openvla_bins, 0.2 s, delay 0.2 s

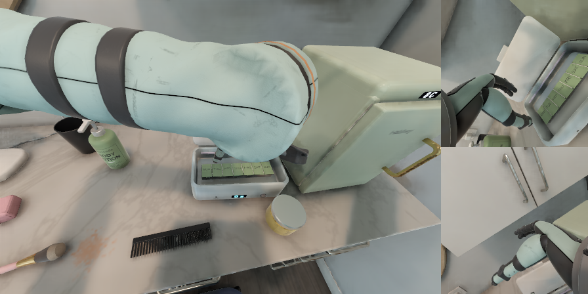R 54 -202 130, -88 -15 45, 44 -59 67, 81, tips 13 -10 103, 18 89 104, 3 90 105. L -8 -6 311, -27 58 76, -1 79 -61, 56, tips 13 -5 105, 17 -73 105, 4 -74 105. Camera 387, 6 -69 -73

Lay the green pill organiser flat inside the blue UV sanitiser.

128 128 129 128 128 128 255 128 128 128 128 128 128 128 128 128 102 129 119 127 145 122 178 128 128 128 128 128 128 128 128 128
